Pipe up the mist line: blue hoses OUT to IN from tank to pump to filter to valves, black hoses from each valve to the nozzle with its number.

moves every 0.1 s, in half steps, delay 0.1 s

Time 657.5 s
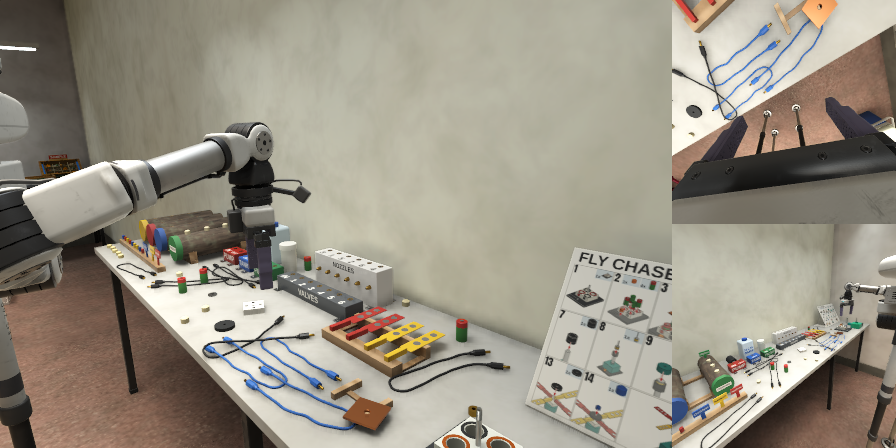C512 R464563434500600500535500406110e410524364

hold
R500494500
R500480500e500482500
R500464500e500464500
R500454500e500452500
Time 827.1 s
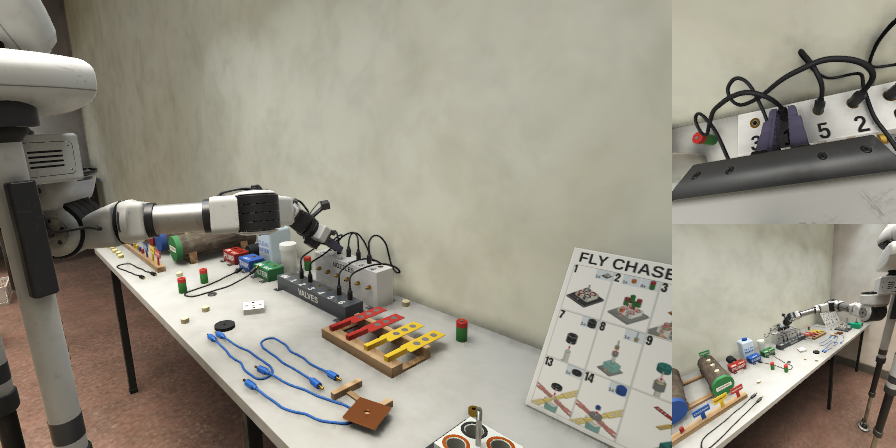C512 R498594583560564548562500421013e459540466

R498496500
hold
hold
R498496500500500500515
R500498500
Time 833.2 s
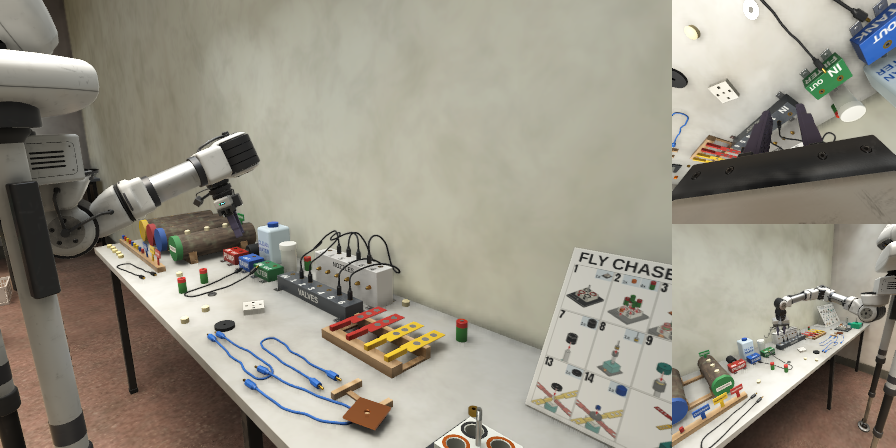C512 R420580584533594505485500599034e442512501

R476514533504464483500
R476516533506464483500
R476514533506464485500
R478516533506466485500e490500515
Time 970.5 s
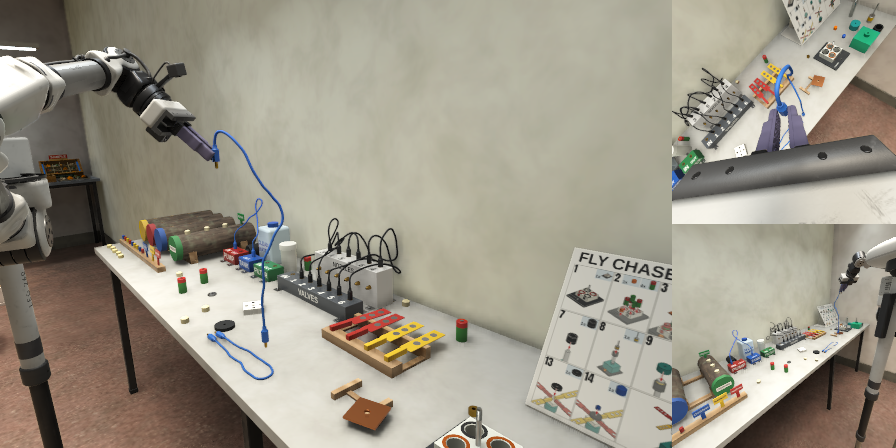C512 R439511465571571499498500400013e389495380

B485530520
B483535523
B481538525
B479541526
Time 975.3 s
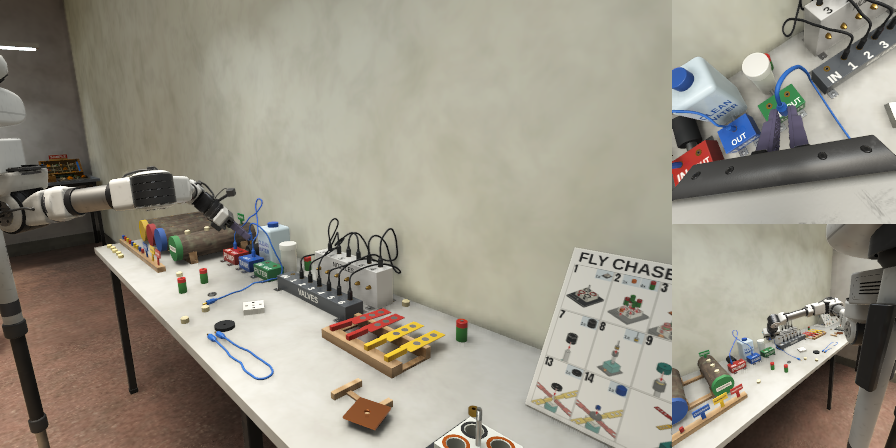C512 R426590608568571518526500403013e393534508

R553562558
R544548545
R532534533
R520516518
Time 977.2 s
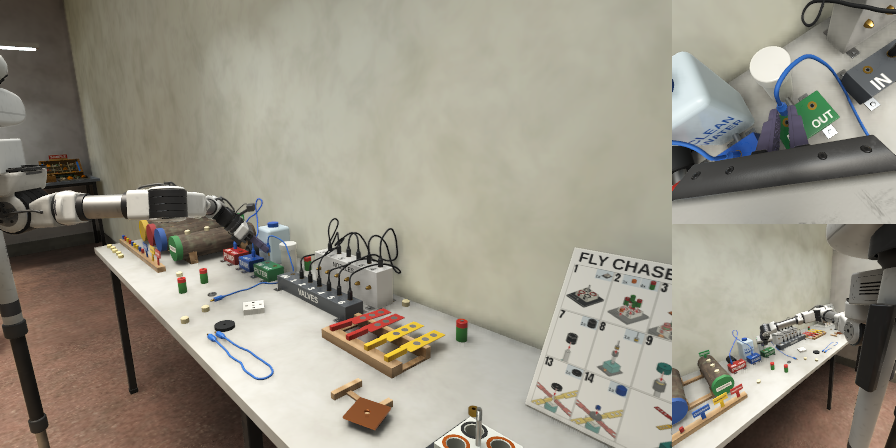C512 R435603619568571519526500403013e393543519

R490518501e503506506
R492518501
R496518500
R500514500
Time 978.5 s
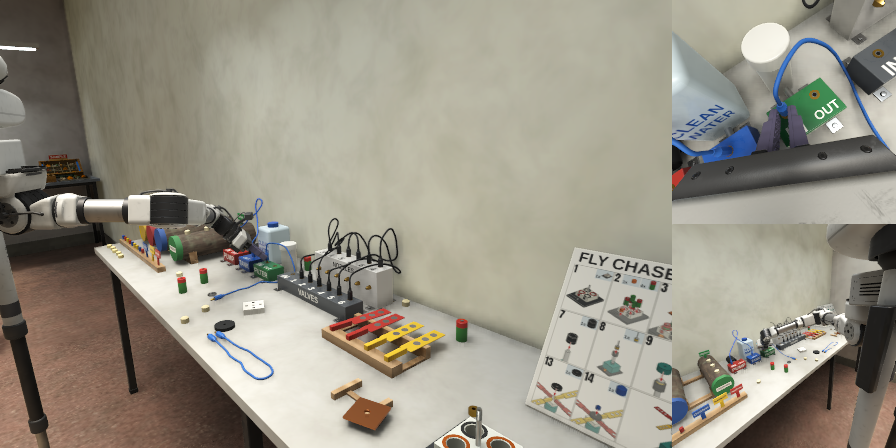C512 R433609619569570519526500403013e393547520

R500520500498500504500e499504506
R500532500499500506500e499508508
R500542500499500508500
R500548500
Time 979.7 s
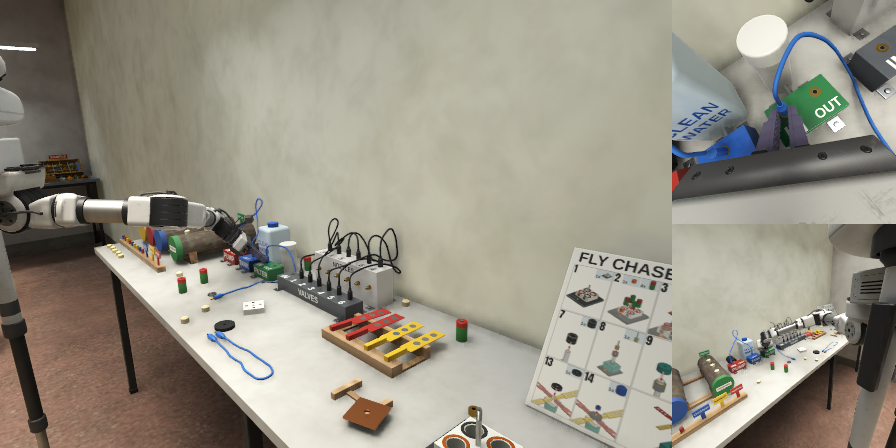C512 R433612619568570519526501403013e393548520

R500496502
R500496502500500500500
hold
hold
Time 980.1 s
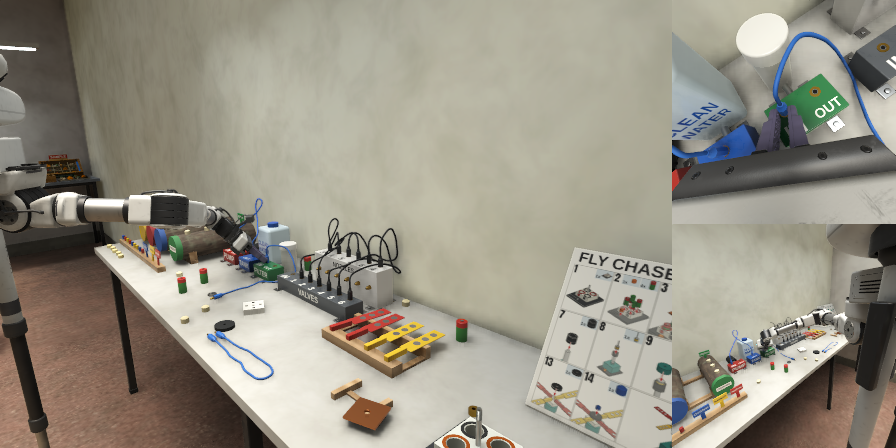C512 R433612619567572518526500403013e393547521

hold
hold
hold
hold
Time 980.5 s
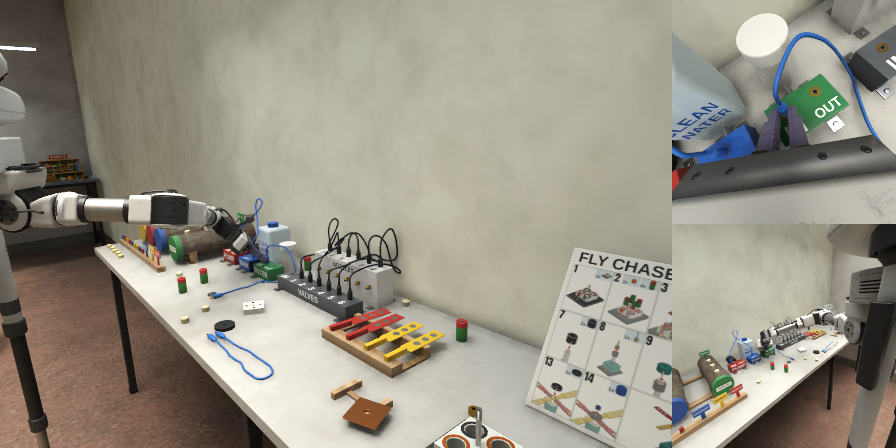C512 R433612619567572518526500403013e393547521

hold
hold
hold
hold
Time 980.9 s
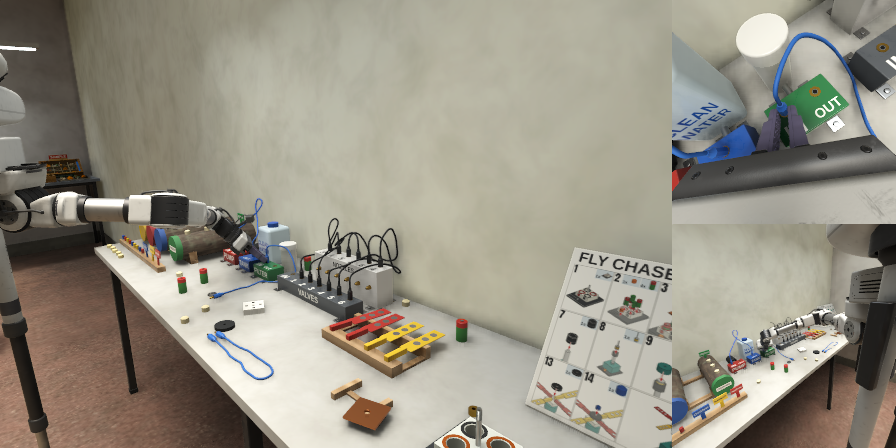C512 R433612619567572518526500403013e393547521

hold
hold
hold
hold
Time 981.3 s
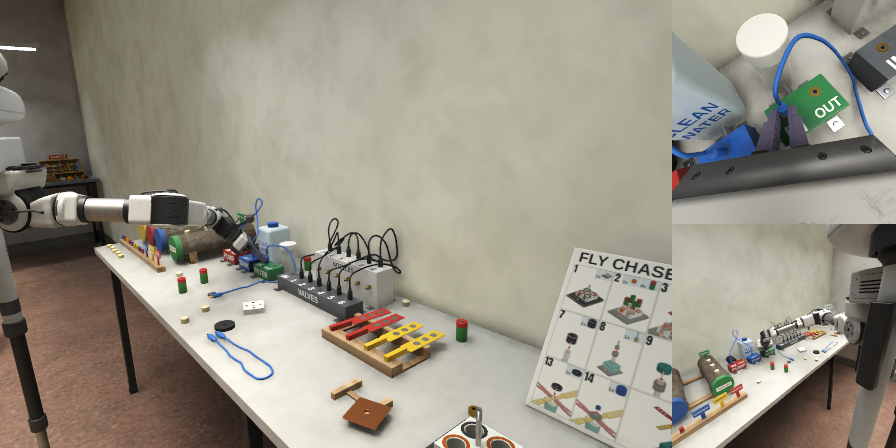C512 R433612619567572518526500403013e393547521

hold
hold
hold
hold
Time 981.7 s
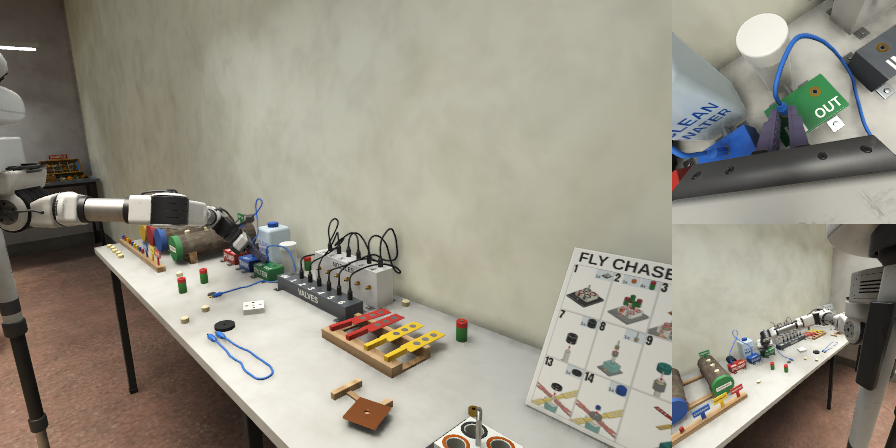C512 R433612619567572518526500403013e393547521

hold
hold
hold
hold
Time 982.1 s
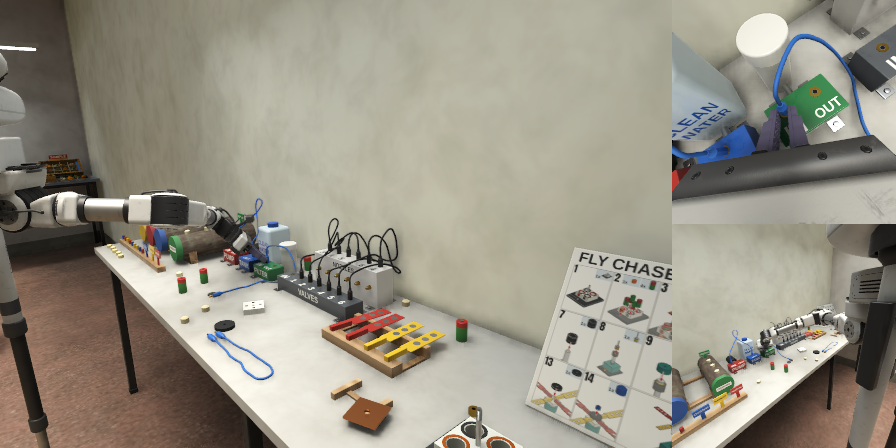C512 R433612619567572518526500403013e393547521

hold
hold
hold
hold
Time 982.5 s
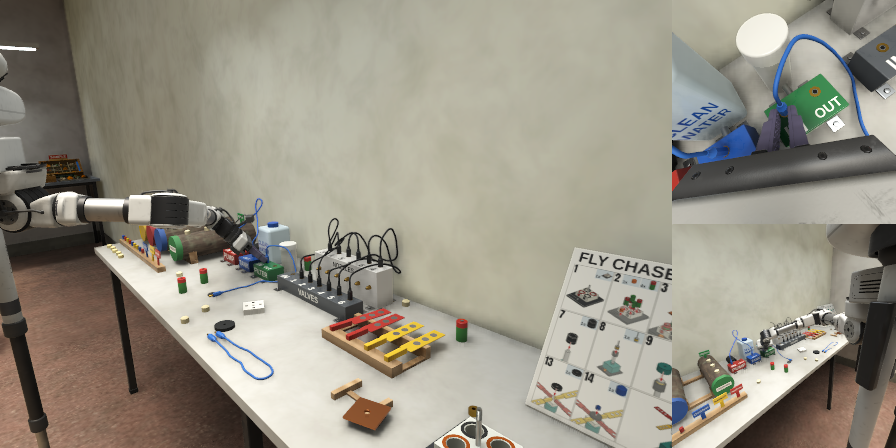C512 R433612619567572518526500403013e393547521

hold
hold
R500498500500500500516
hold
R500500502
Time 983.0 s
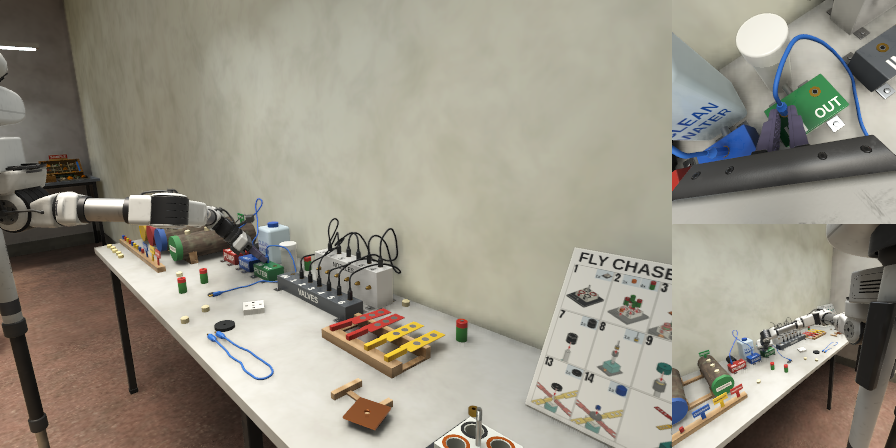C512 R433612619567572518526500403013e393547521

hold
R500502500
R498496498500500500504
R485482494
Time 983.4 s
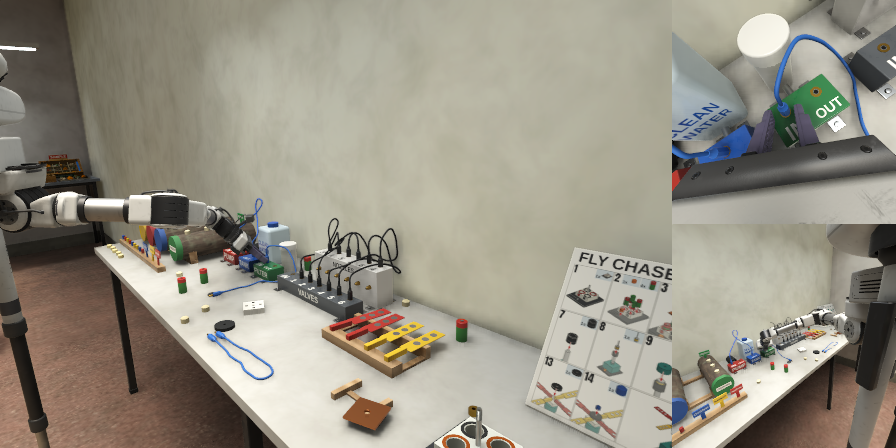C512 R433612619567572518526500403033e393547521

R473468491
R458456483497496508500e504466479
R451452475494494521500
R458460469492492531500
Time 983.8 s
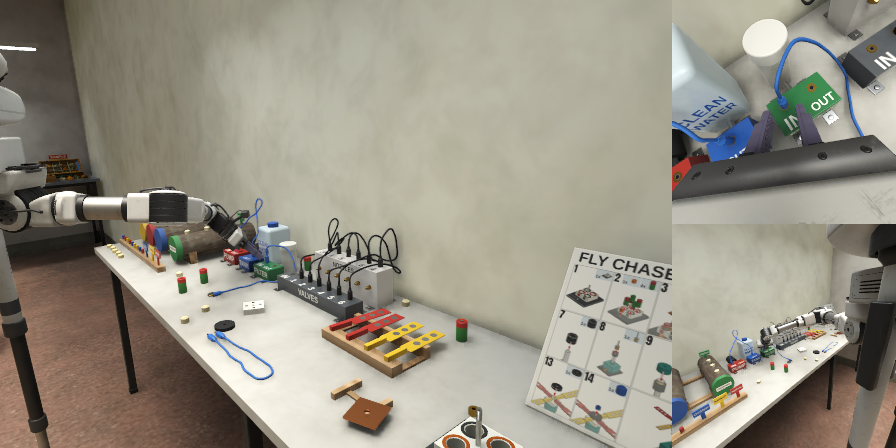C512 R427605617565574518527500404033e393542516

R472474465488492536500
R481490462486490538500
R484494464486490540500e499488474
R487498461486490540500
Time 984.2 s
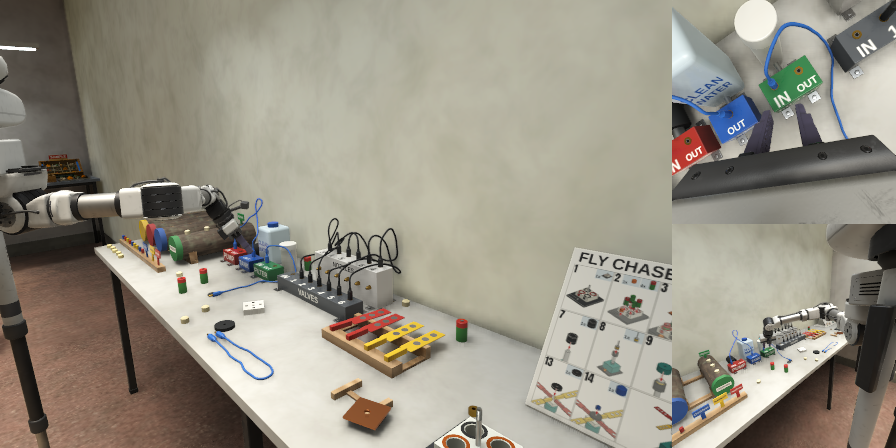C512 R421601610544589515533500406033e393539510

R487498461486490538500
R489504459484490538500
R489500461484490538500
R489500461482490536500
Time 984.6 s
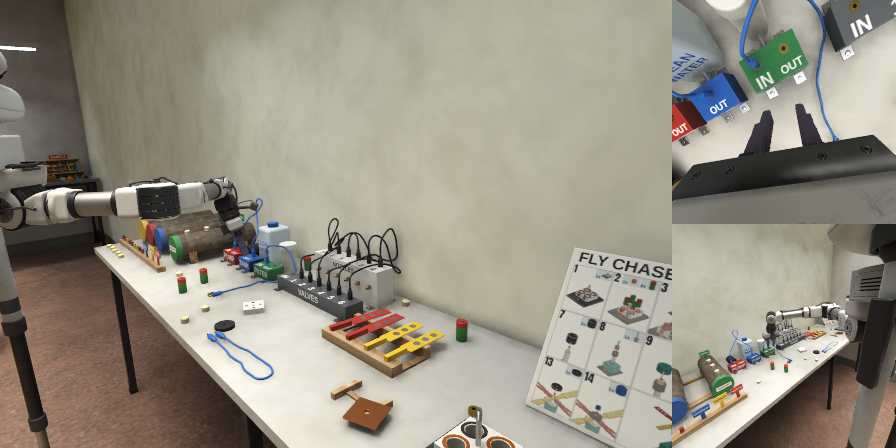C512 R419600602517598508540500408033e393539508

R487500461482490536500
R487500461482490536500
R487500459482490536500
R489502459480490535500e503502522
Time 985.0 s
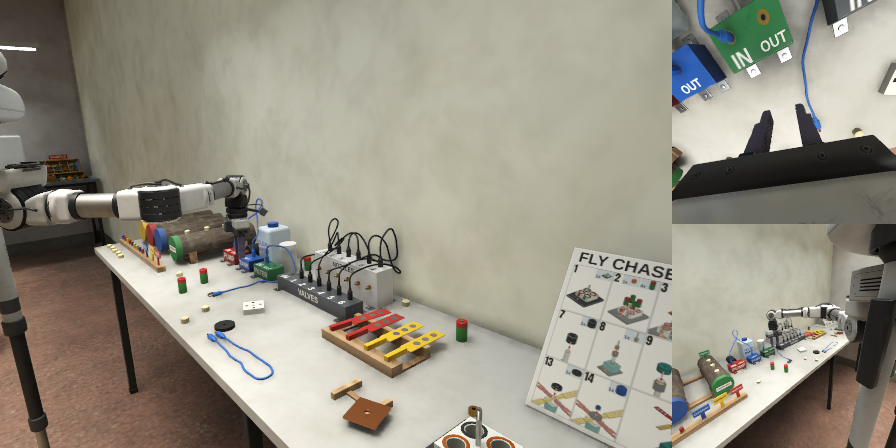C512 R416600594492600496546501411033e393541510

R489504461480490535500e503502526
R487504461478490535500e502500532
R487506459478490535500
R485510457479490531500
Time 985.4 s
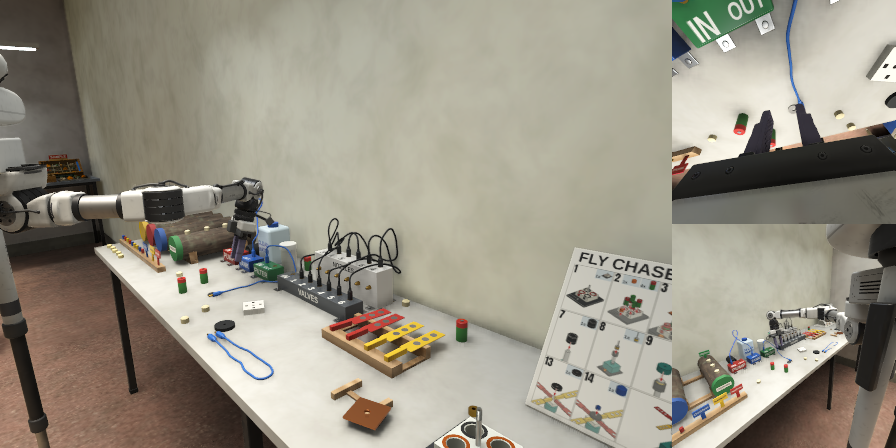C512 R414601586469593481553500415033e393541516

R485518455481492526500
R483526462486494518500
R486532469493496511500
R492524481496498504500
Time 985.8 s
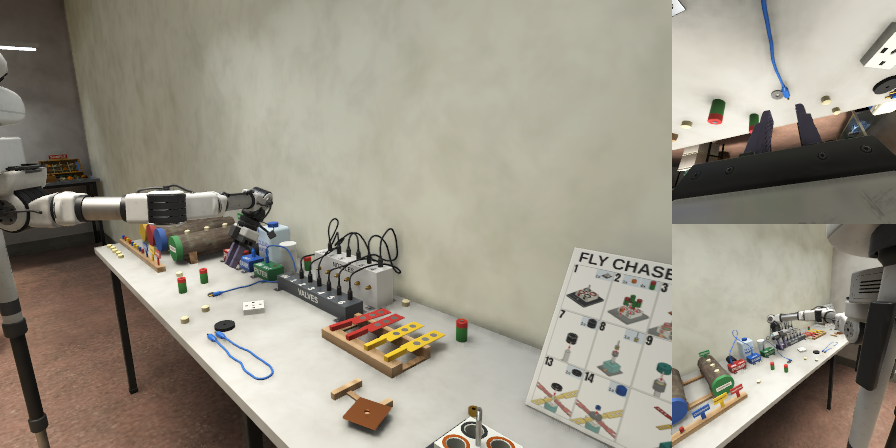C512 R411605578456584469557500418033e393546516

R497510492
hold
hold
hold
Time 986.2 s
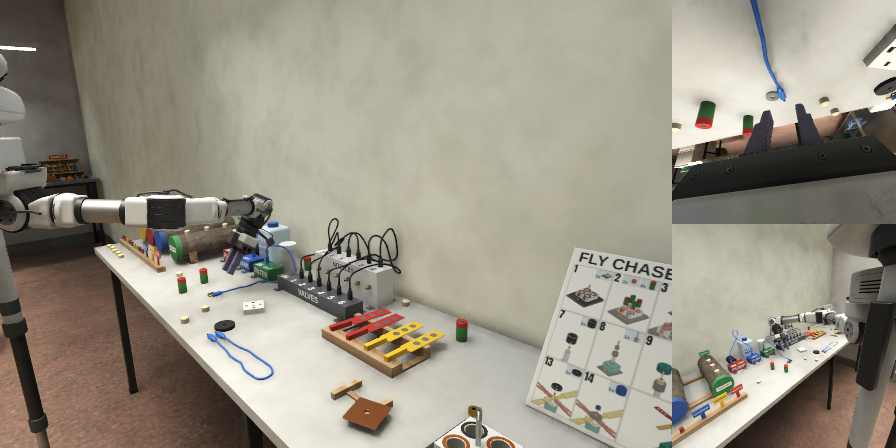C512 R410607576455583468557500418033e393547516

R485514494496498504491e500496500
R468528484493496511500e500494498
R459542477488494518500e501494512
R461548476486494520500e501492522
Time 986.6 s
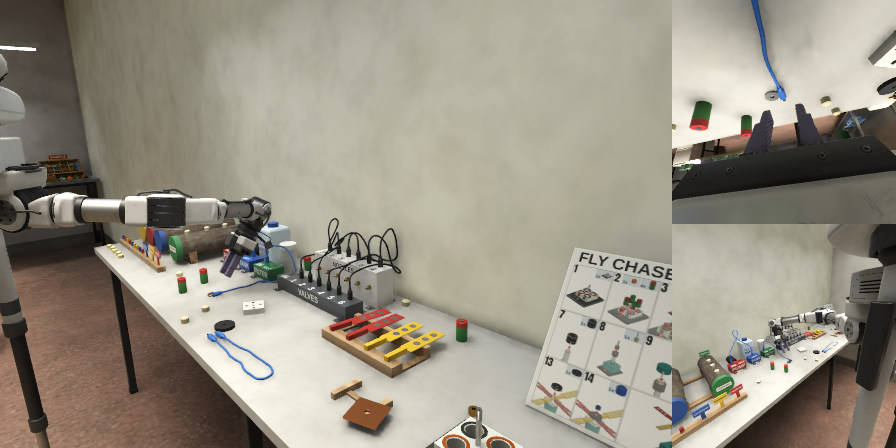C512 R406611574451580465559500419033e393546516

R470548485489494513500e501494526
R483540492e500490516
R494530497e499490510
R500518498e501492512
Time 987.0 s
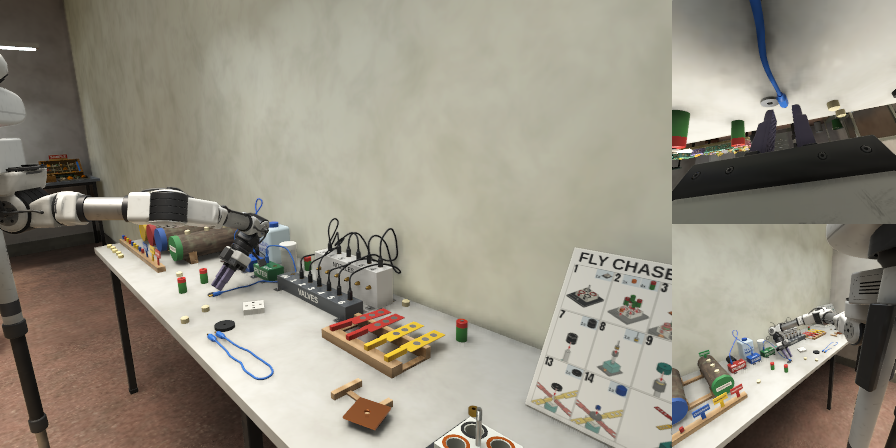C512 R401619571447574458562500421024e393544520

R500512500e501498508
hold
hold
R500498500500500500477
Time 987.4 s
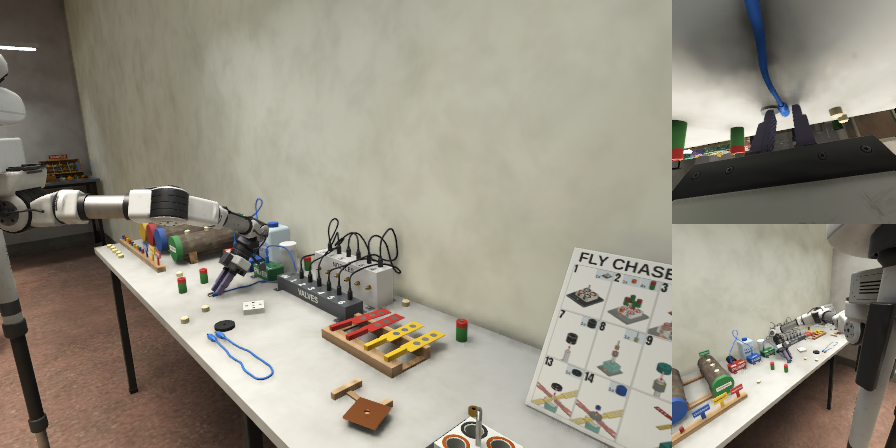C512 R401622571447574458561500421024e393544521

R500500500
hold
hold
hold
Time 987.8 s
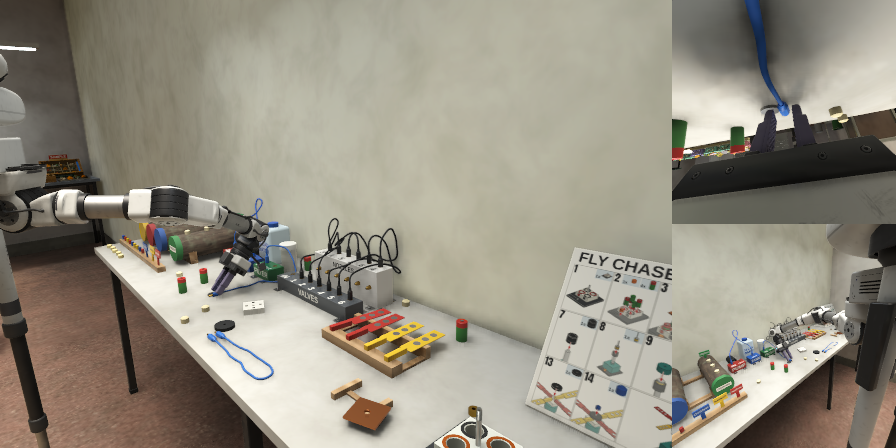C512 R401621571447574458561500421014e393544521

hold
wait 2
R500480500
R500458502
R501430510502500498500
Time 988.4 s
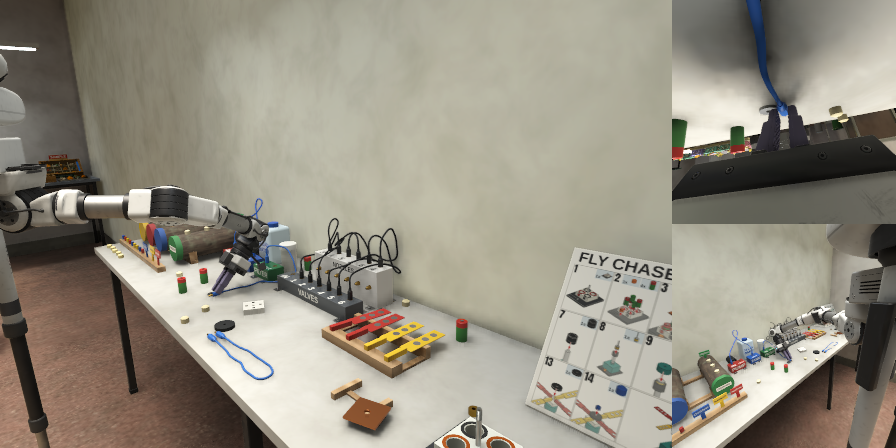C512 R401619571447574458561500421013e393542520

R502416520504500496500e496432500
R502408536511500487500e493406505
R502414550516500478500e490412503
R499428559521500473500e489430491
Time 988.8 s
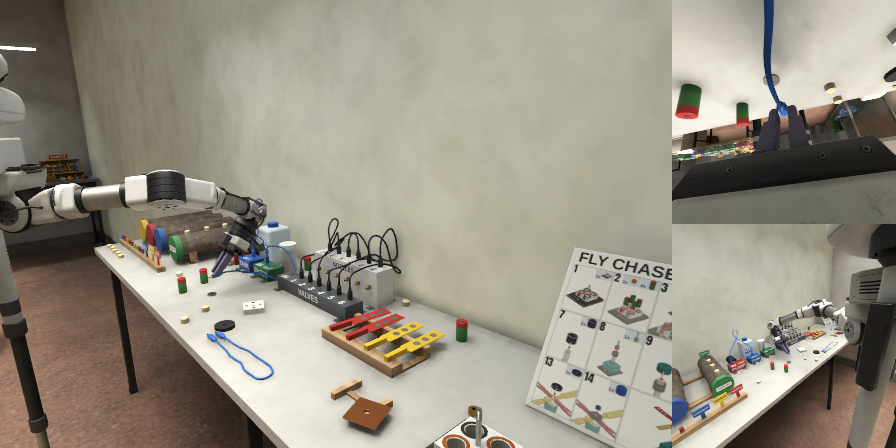C512 R401603576452579462562500421013e392526521

R499446561525500471500
R497462565525500471500e493466489
R498472569525500471500
R496478571525500469500
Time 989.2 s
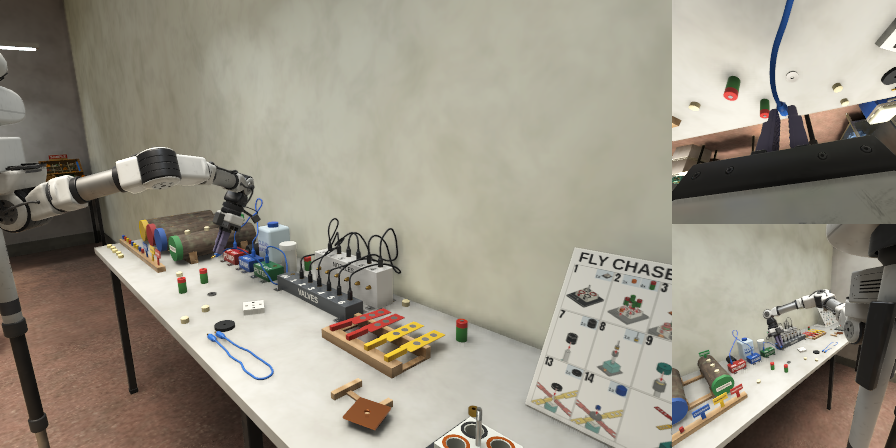C512 R401592589469592476562500421013e391518519

R496482573525500469500
R494488573525500469500
R496492573525500469500
R496496573525500469500
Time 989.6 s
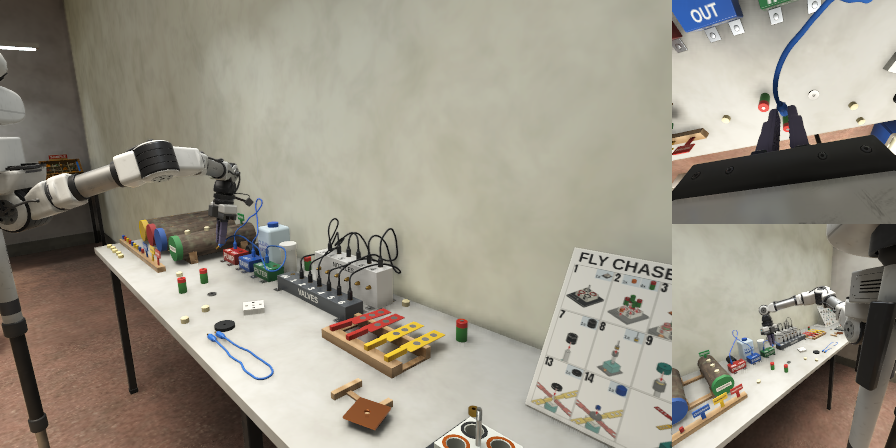C512 R400589603490599492561500421013e389514521

R494496573525500469500
R494496573525500469500e498498516
R494496573525500469500e502514518
R495498575525500469500
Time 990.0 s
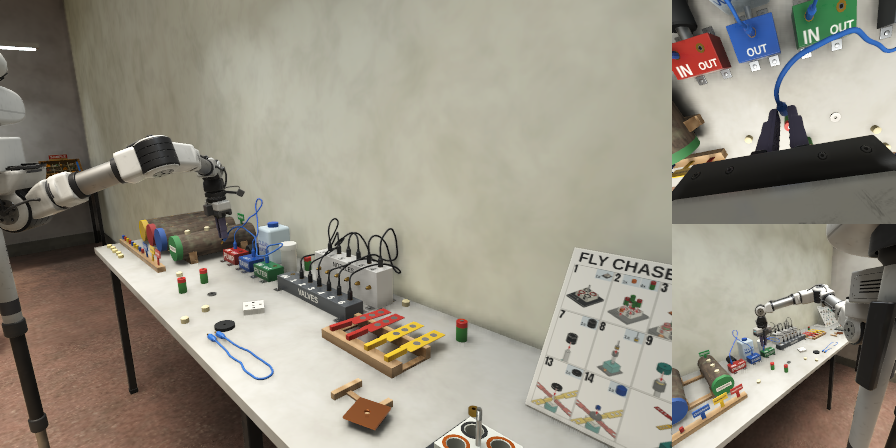C512 R399588618512599509561500421013e389514524

R495496575525498469500
R494496573525498469500
R494496573525500469500
R496498573525500469500e491496545
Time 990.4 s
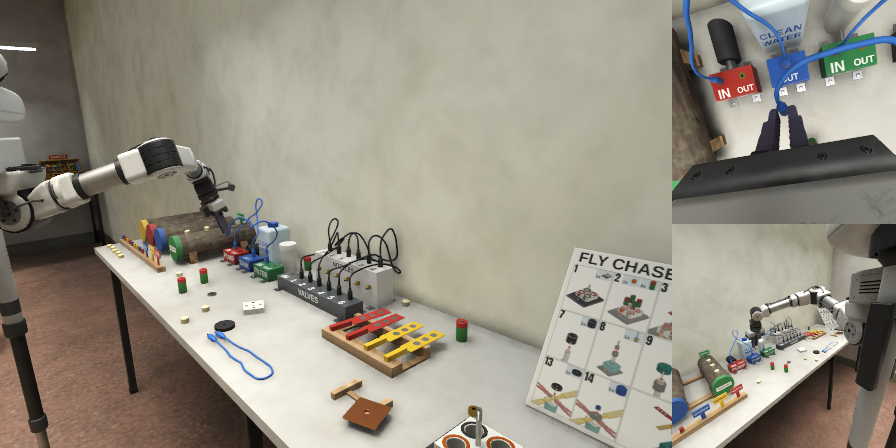C512 R398588633532591525562500421013e388514532

R497500575525500469500e490500552
R501510580525500469500e491516559
R508524584523500471500e493534561
R518546572518498478500e495550559
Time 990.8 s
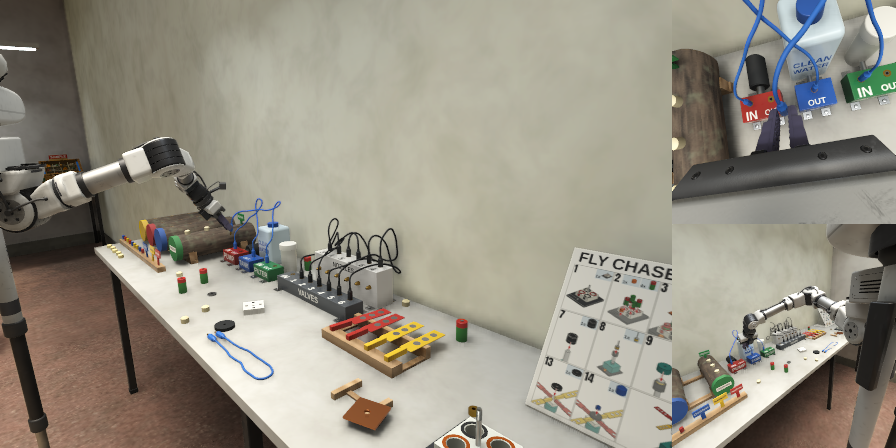C512 R397589649550577539561500421013e386517543

R527560555512500484500e497556547
R526560535e499550530
R522548520e499536522
R515528506500500498500
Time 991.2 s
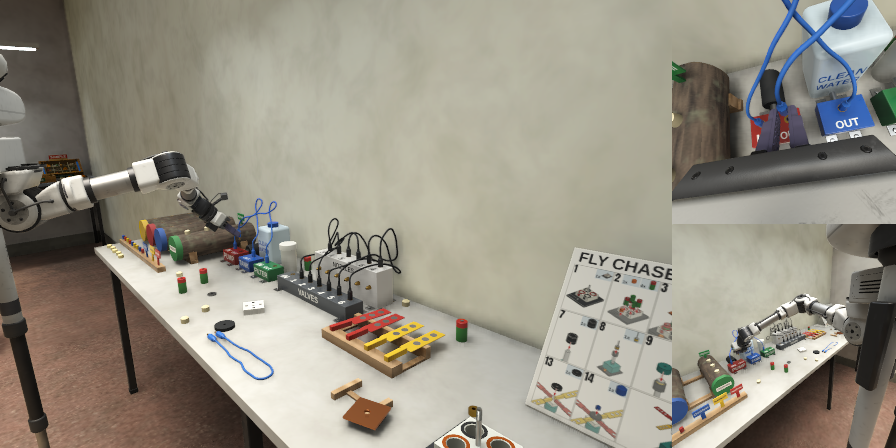C512 R402599659557569545561501421013e386526551

R506510501
hold
hold
hold
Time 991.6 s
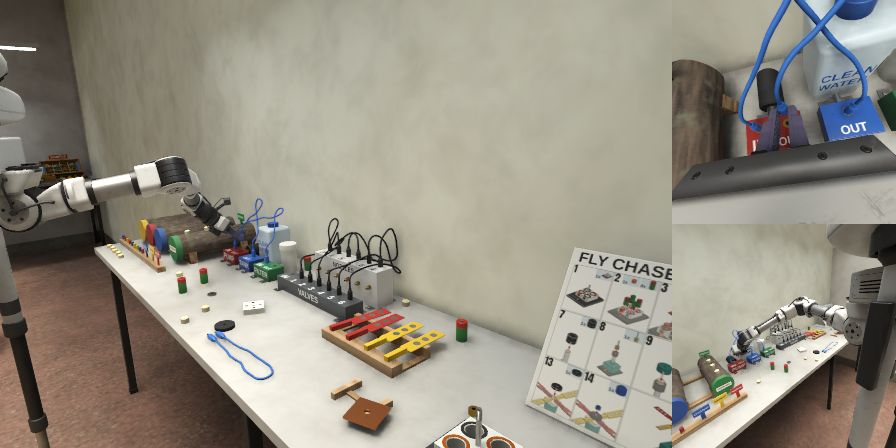C512 R403602660557569545561500421013e386527551

hold
hold
R494516497
R489530495
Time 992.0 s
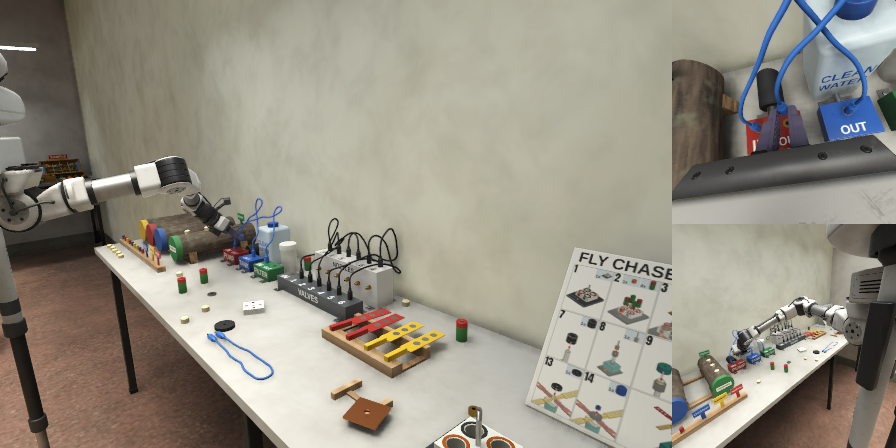C512 R403602660557569545561500421013e386528551

R490532497
R496522498
R500514500500500502500
R500512500
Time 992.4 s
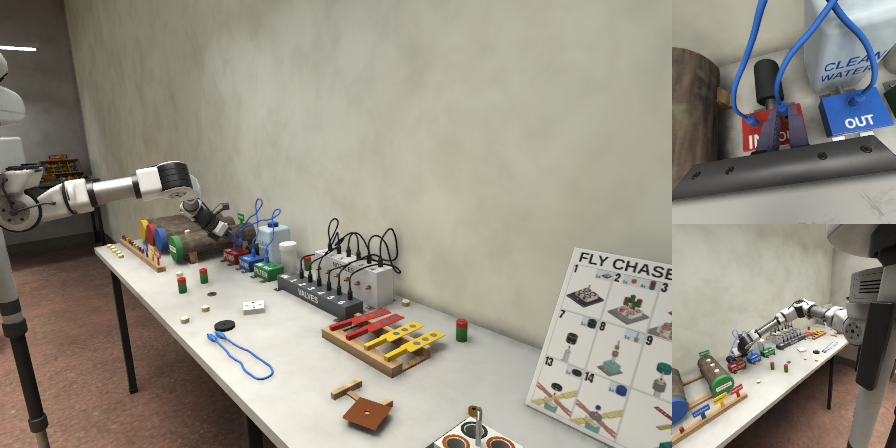C512 R401607659557569545561500421013e386532552

R502510500
R500512500
R500512500
R500516500
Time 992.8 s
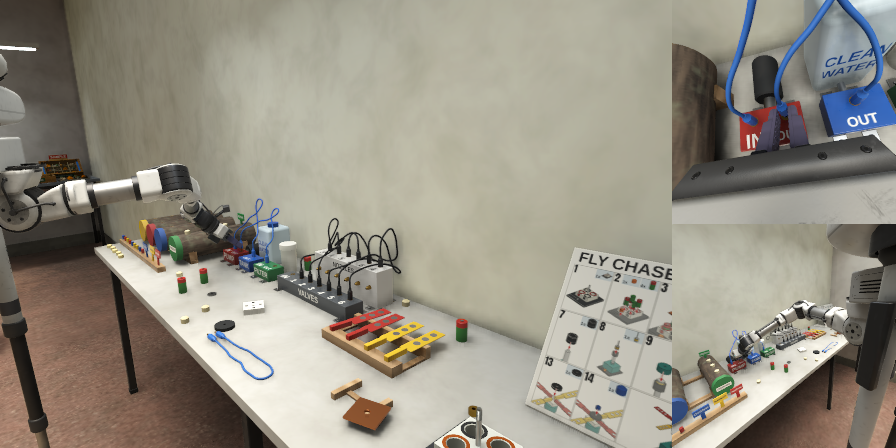C512 R401609659557569545561501421013e386533552

Re498502504
hold
hold
R500522500496500504500
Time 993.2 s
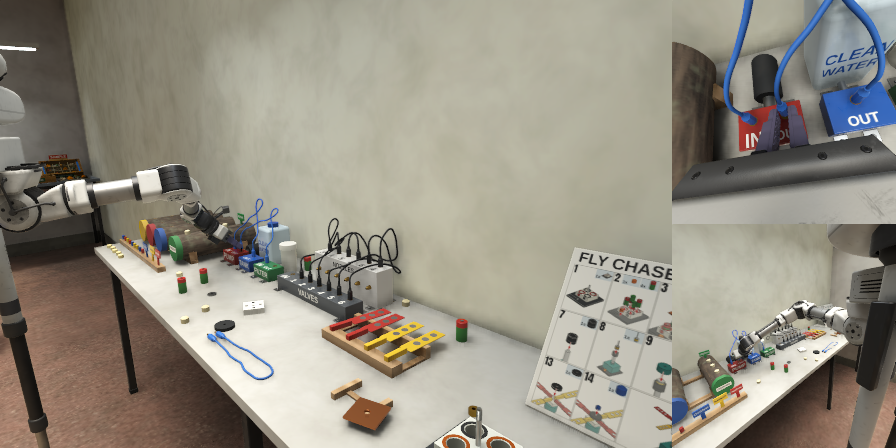C512 R401609659557569545562501421013e386533552

R500534500
R500544500495500507500
R500550498
R500554498493498509500e497518510
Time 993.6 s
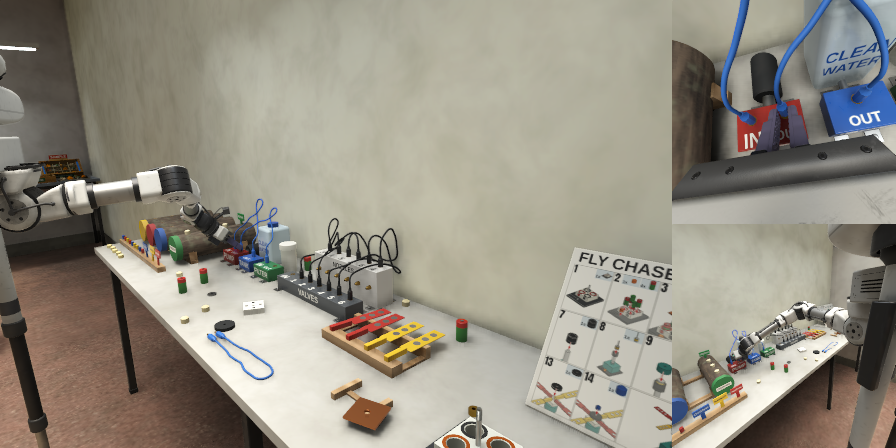C512 R401611659557569545561500421013e386535552

R498558498
R498558498491500511500
R500554498
R500536498493500509500
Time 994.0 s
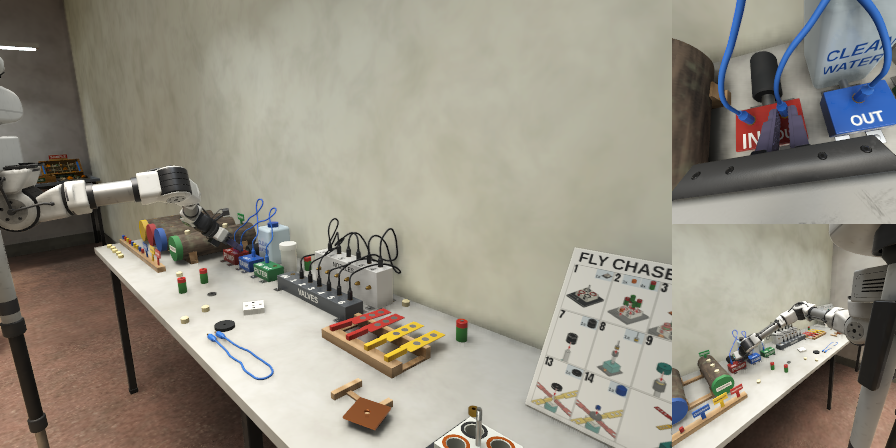C512 R401612659558568545561501421013e386535553

R500518498
R500508500495500505500
R500500500498500502500
R500498500
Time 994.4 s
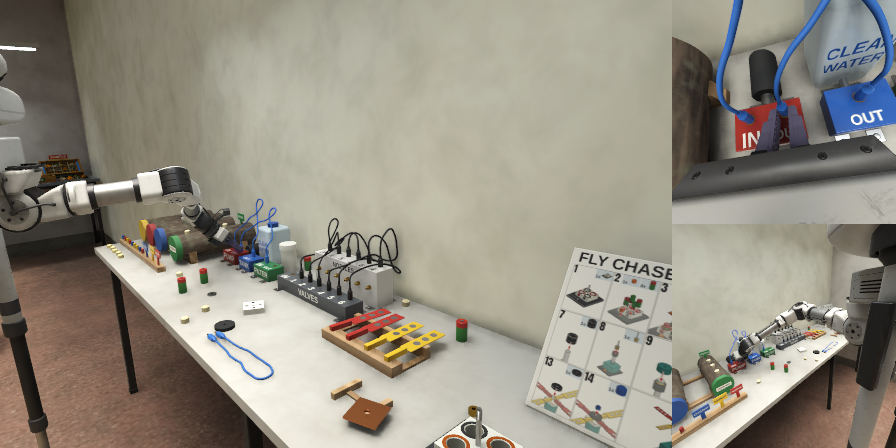C512 R401612659557569545562500421013e386534552

hold
hold
R500498500500500500515
R500500500
hold
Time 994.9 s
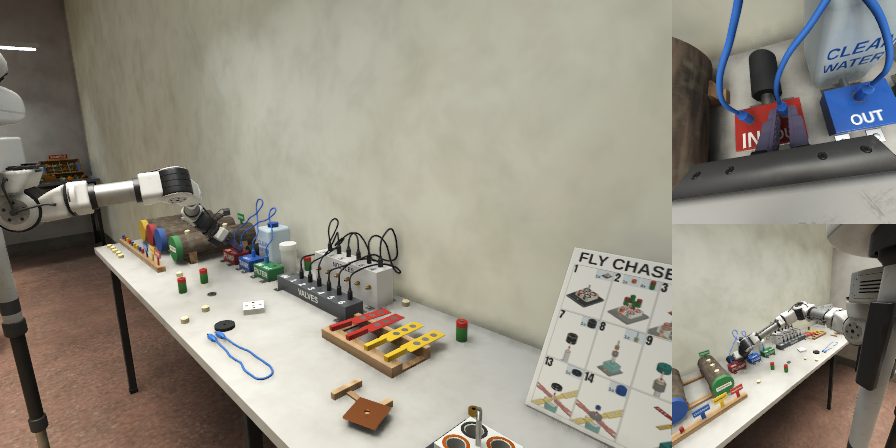C512 R401612659557569545562500421013e386534552

hold
hold
R498498498500500500506e498490502
R487482489
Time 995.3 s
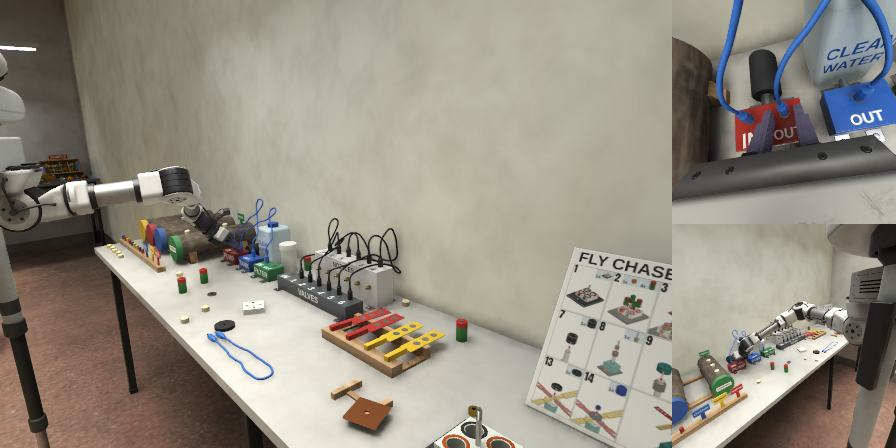C512 R401611659557569545562500421034e386534552

R471460477498500500500
R455438463498502502500e503448473
R445420458496504502500e499436474
R445408456495506507500e493430477
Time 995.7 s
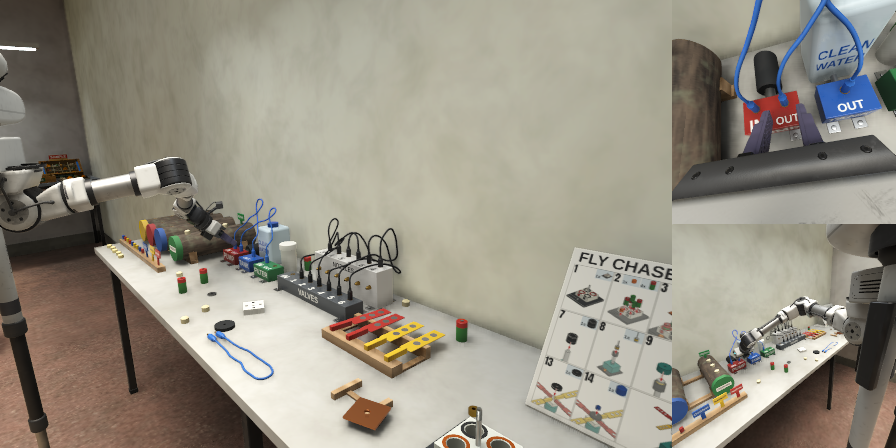C512 R393600653557570543561500421034e386524548

R449402460493510509500e490430479
R453400461491516513500e493450479
R453402459490520517500e496470482
R460406448486524522500e505492475
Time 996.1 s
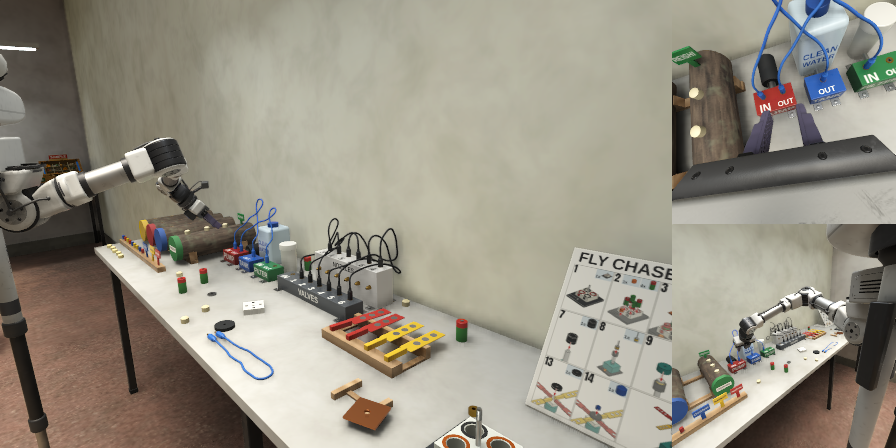C512 R383580645554577534553501415034e385514543

R470414435487526524500e507496471
R486432415487528526500
R501452401487528528500
R518476393489530529500
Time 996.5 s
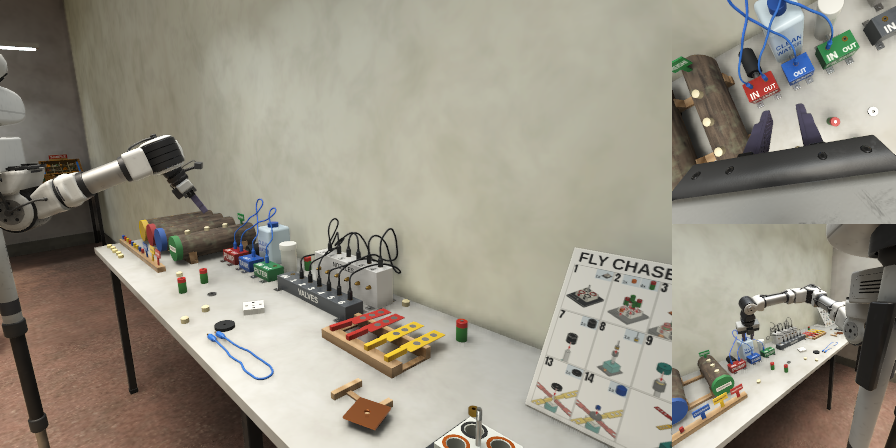C512 R380566629545588518537500407034e387512534

R530494390489530529500e514508412
R535508389492530531500e511514406
R537512389494530531500e509522402
R539514389496530531500e500514399
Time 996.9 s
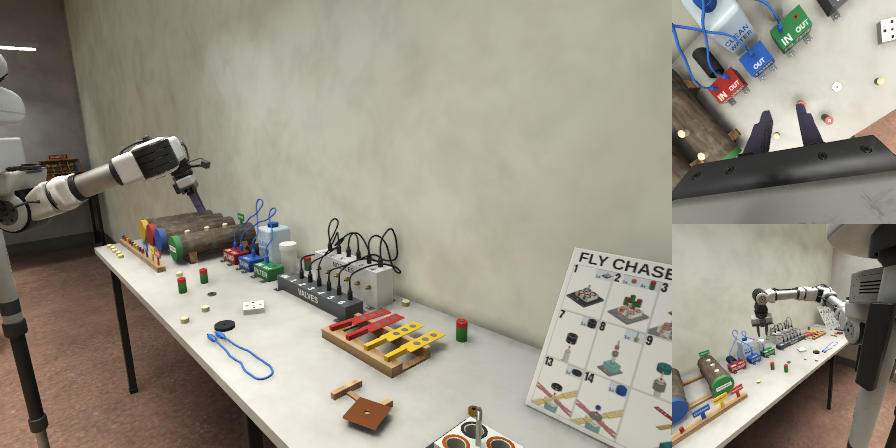C512 R386566607528596506517501401034e389515515

R540514391496530531500e494512396
R540514391497530530500e488518399
R538514393497528530500e487530401
R538514395499528528500e483536405
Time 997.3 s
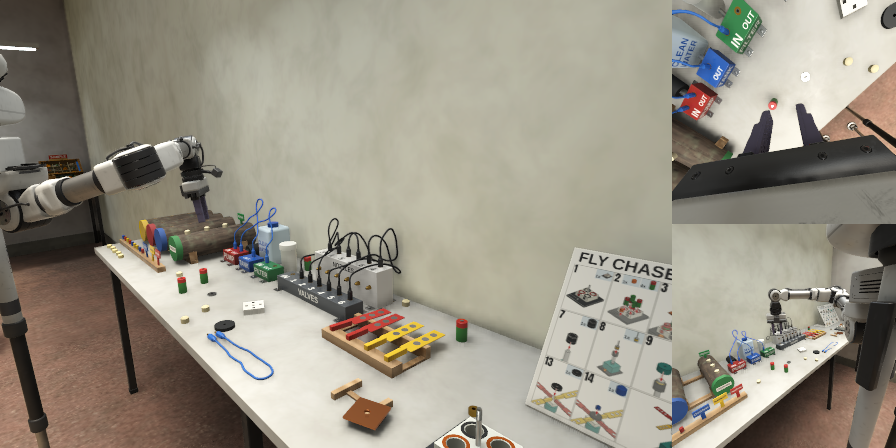C512 R394569585508600500497500400034e387519494

R535510401501526526500e478530414
R529510418503522522500
R521508439502516518500
R512506468501508510500
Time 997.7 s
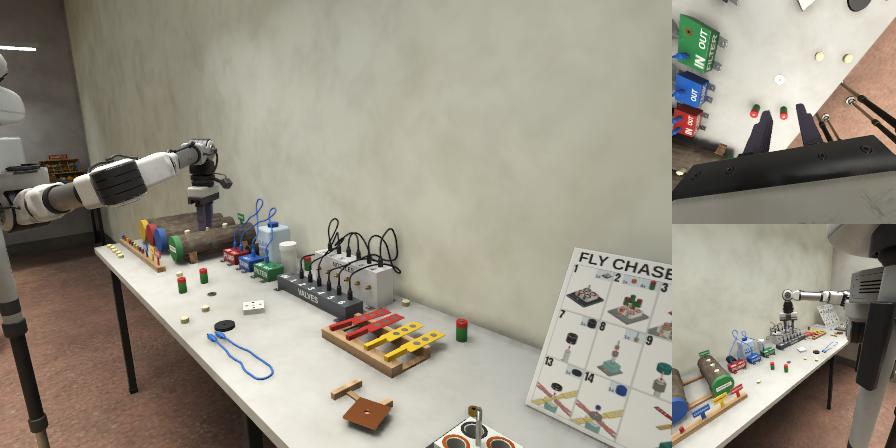C512 R400571568492600502481500402034e383525479

R505502487
hold
hold
hold
